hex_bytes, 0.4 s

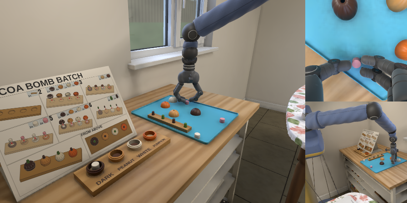R 186 393 978, 1 100 1, -100 0 7, 18, tips 0 -21 159, 15 20 160, -15 20 160. Base. Camera 415, -1 37 93, 100 1 0

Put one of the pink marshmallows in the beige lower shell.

8037FC809800800800F1C80084E8018007B98058007CC801800800800
